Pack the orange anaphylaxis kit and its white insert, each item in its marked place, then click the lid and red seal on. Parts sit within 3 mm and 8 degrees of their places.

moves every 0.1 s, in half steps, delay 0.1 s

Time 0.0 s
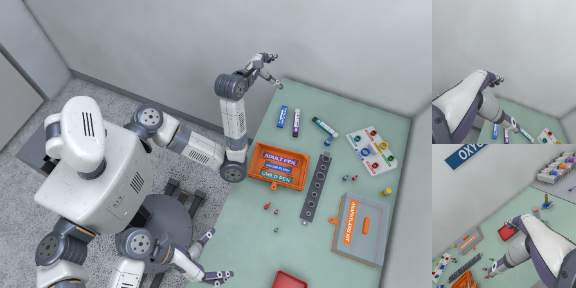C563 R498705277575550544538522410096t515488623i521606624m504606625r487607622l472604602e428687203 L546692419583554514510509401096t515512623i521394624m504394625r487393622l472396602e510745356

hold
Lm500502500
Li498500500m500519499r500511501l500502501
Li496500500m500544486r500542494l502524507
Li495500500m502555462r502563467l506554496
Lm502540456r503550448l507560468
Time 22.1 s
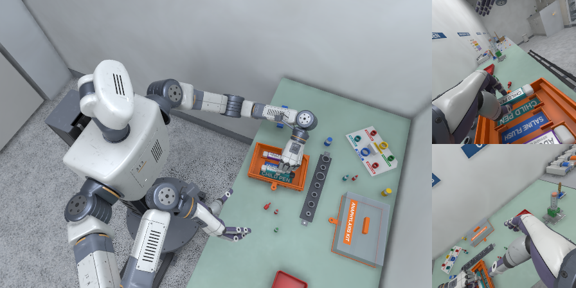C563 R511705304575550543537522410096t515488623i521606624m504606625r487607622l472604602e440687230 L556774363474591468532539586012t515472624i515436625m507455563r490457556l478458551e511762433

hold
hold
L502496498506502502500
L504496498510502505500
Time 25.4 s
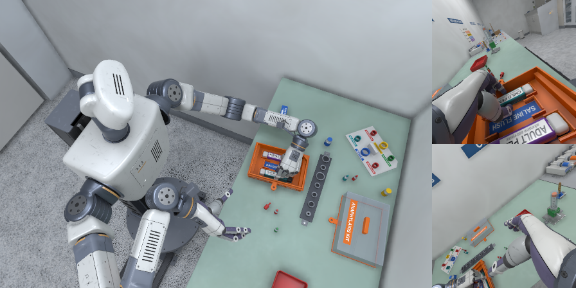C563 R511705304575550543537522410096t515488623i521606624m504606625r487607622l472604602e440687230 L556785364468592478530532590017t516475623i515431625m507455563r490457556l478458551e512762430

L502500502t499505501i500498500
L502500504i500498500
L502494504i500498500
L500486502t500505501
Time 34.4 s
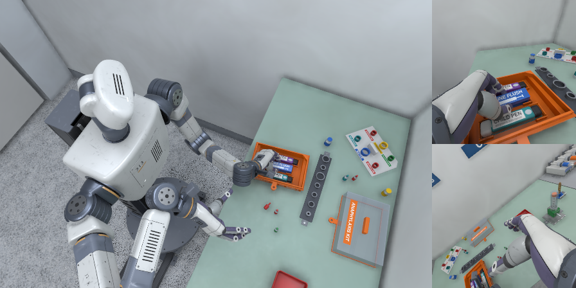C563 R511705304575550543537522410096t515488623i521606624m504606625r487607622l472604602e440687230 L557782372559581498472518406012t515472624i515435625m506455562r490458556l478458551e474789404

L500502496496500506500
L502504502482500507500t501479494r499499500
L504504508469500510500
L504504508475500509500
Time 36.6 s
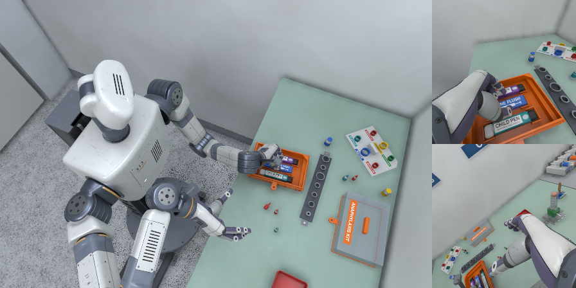C563 R511705304575550543537522410096t515488623i521606624m504606625r487607622l472604602e440687230 L558775373552584486471501404019t515476624i515430626m506456569r490459561l479461556e479787400

Lm500500502r500500502l500500502
Lm500500502
L500496500m500500502
L500472502500506498500m500500502
L500448506498514496500m500500502
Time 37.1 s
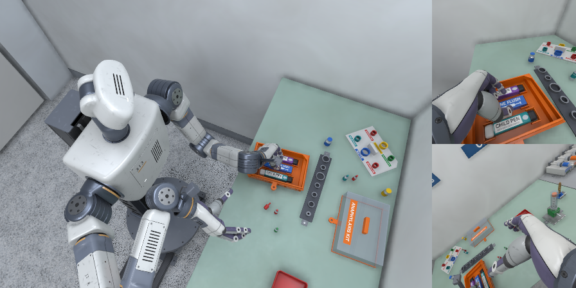C563 R511705304575550543537522410096t515488623i521606624m504606625r487607622l472604602e440688230 L558774373552584486471501404018t515476624i515430626m506456572r490460566l478461559e479787400

L497444514494532492500
L495456520493550488500m500500501
L492468526489562485500
L490474529487566485500
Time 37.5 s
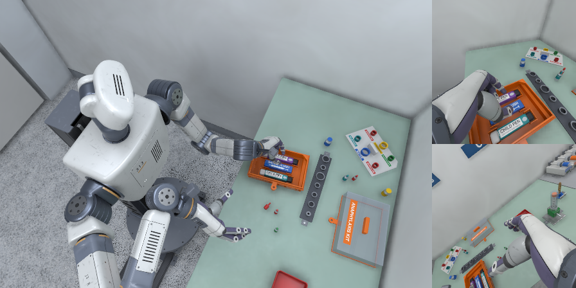C563 R511705304575550543537522410096t515488623i521606624m504606625r487607622l472604602e440688230 L558764374552581472452501412018t515476624i515431626m506456574r490460566l478461559e480787405

L490476531485566485500
L490478531485564487500
L490478533485558491500
L490478533486552493500e473482586
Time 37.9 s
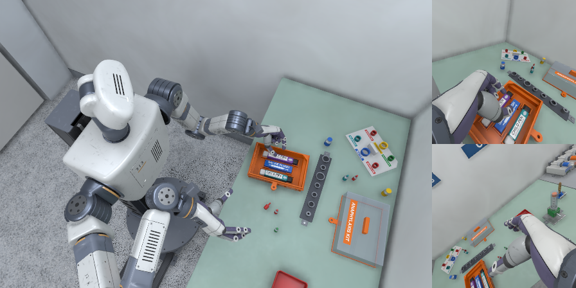C563 R511705304575550543538522410096t515488623i521606624m504606625r487607622l472604602e440688230 L555759379540572443418500443018t515476624i515431626m506456574r490460566l478461559e471788424

L493484522490532495500e485486555
hold
L498500498498502500500
hold
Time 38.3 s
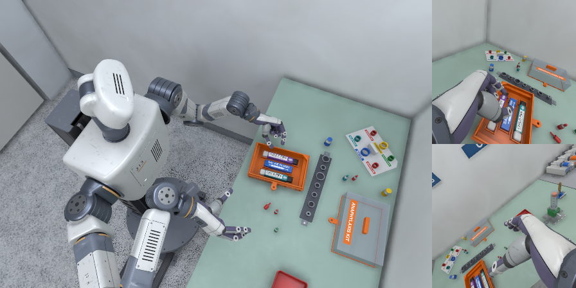C563 R511705304575550543537522410096t515488623i521606624m504606625r487607622l472604602e440687230 L553755384527567431407500464018t515476624i515431626m506456574r490460566l478461559e468785436

hold
hold
hold
Lt500503501i500495501m500500504r500501501
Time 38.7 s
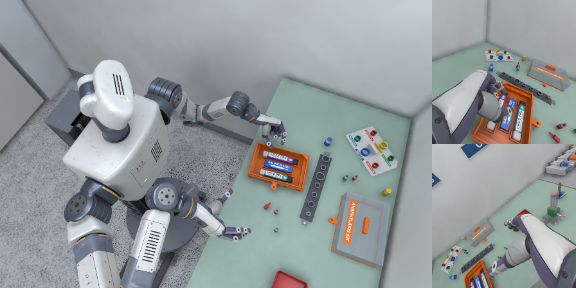C563 R511705304575550543537522410096t515488623i521606624m504606625r487607622l472604602e440687230 L553756384527567431407500464018t515476624i515431626m506456574r490460566l478461559e468785436

Lt500514502i500483502m499498520r500503512l501501504
Lt500526501i501473500m497477542r499492538l501499527
Lt500530498i505473497m496445544r496455553l497475547
Lt500522497i506481497m499448528r498432539l492440538
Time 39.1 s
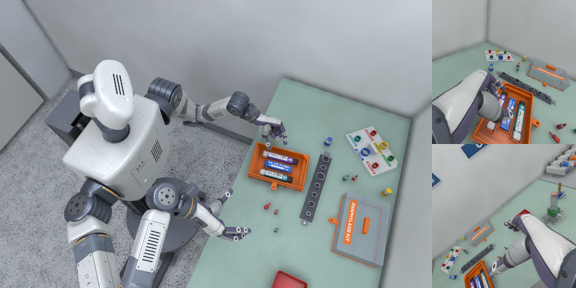C563 R511705304575550543537522410096t515488623i521606624m504606625r487607622l472604602e440687230 L553756383527567431407500464054t515496626i516408627m504445608r489459594l480464577e468785436

Lm501466509l493437514
Lm501483500r501477500l496464497
Lr500492499l500489496
Ll500495498
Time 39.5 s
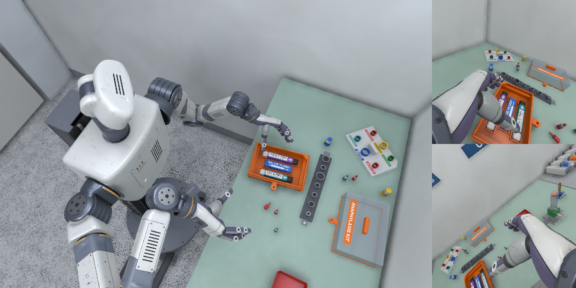C563 R511705304575550543537522410096t515488623i521606624m504606625r487607622l472604602e440687230 L553756383527567431407500464096t515512623i521394624m504399626r488397622l472401605e468785436

R500492500e500492500 L500492500e500490502
R500476500e500476500 L500476500e500476502
R500458500e500460500 L500458500l500498499e504460500
R500448500e500452500 L500448502e508454500
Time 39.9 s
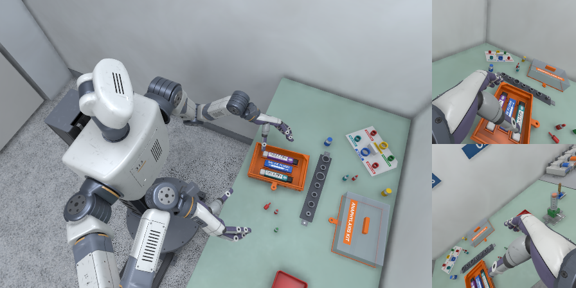C563 R511702304575550543537522410096t515488623i521606624m504606625r487607622l472604602e440685230 L553753383527567430407500464096t515512623i521394624m504394625r487393622l472398603e468783436

R500446500e500450500 L500446502e510454501
R500454500e500454500 L500454500e504456500
R500458500e500458500 L500458500e500456500
R500458500e500458500 L500458500e500458500
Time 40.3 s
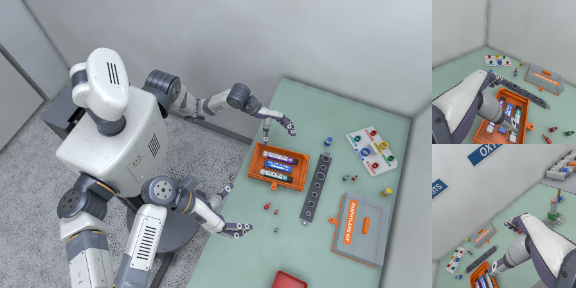C563 R511692304575550543537522410096t515488623i521606624m504606625r487607622l472604602e440676230 L553743384527567430407500464096t515512623i521394624m504394625r487393622l472396602e470774436

R500458500e500458500 L500458500e500458500
R500462500e500460500 L500462500e496458500
R500472500e502466498 L500472500e486460499
Re500480498
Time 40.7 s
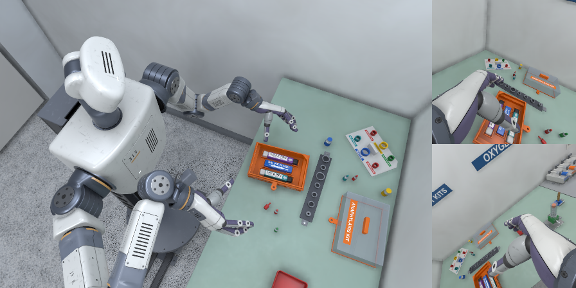C563 R511683304575550543537522410096t515488623i521606624m504606625r487607622l472604602e440667230 L553734384527567431407500464096t515512623i521394624m504394625r487393622l472396602e469765436

hold
hold
hold
hold
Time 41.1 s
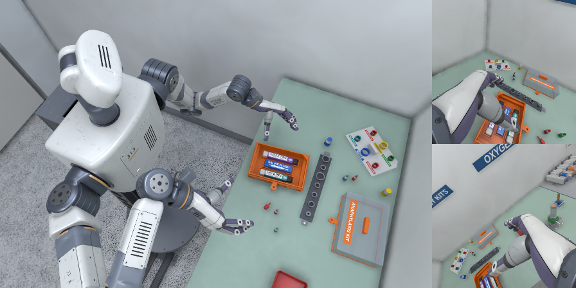C563 R511682304575550543537522410096t515488623i521606624m504606625r487607622l472604602e440665230 L553733384527567431407500464096t515512623i521394624m504394625r487393622l472396602e467763436

hold
B500500502
B500500507
B500500513
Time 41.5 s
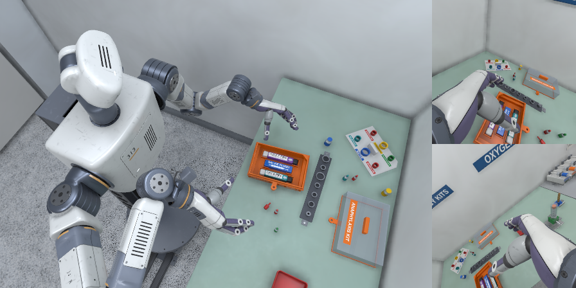C563 R511682305574550544538522410096t515488623i521606624m504606625r487607622l472604602e441665230 L553733385527567431407500463096t515512623i521394624m504394625r487393622l472396602e467763436

B500501520
B500501527
B500501534
B500501540
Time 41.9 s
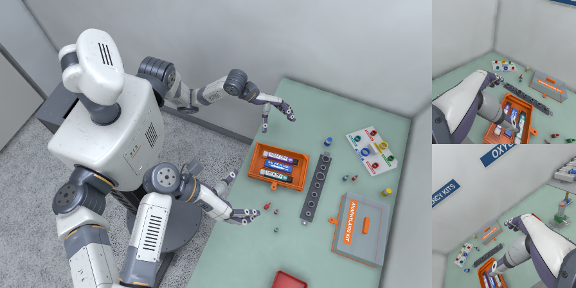C563 R515682312571550549544522413096t515488623i521606624m504606625r487607622l472604602e448665232 L551733394532567433410500457096t515512623i521394624m504394625r487393622l472396602e463763439

B500502545
B500502551
B501502556
B501502561
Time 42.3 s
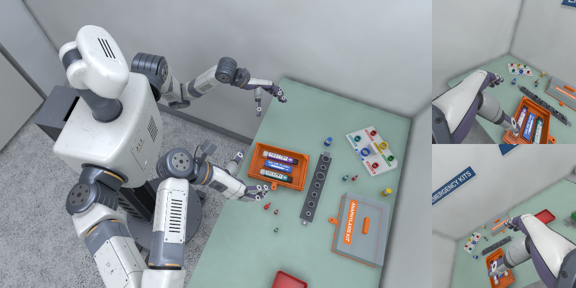C563 R522682331562550560558522422096t515488623i521606624m504606625r487607622l472604602e472665242 L545733418543567439418500443096t515512623i521394624m504394625r487393622l472396602e449763448

B500503565
L500500500 B501503570
B502503573
B501503577
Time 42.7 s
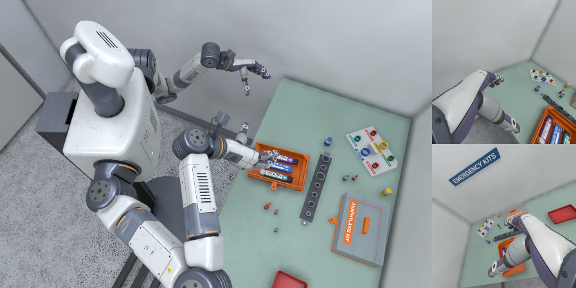C563 R527682352550550570571522433096t515488623i521606624m504606625r487607622l472604602e490665253 L533733442553567448430500429096t515512623i521394624m504394625r487393622l472396602e436763454

B501503578
B502503581
B502503582
B502503584
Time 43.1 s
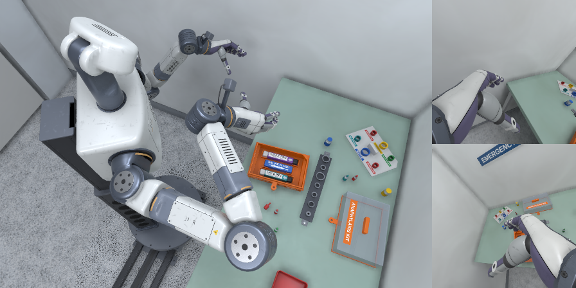C563 R528682382532550580585522453096t515488623i521606624m504606625r487607622l472604602e515665276 L512733470564567462449500414096t515512623i521394624m504394625r487393622l472396602e415763458

B502503584
B503503583
B503502583
B503502582
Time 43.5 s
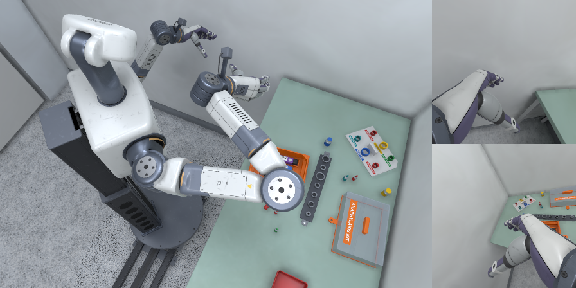C563 R521682412510550586594522476096t515488623i521606624m504606625r487607622l472604602e536665307 L483733494572567480473500404096t515512623i521394624m504394625r487393622l472396602e393763457

B503502579
B503502577
B502501574
B502501571
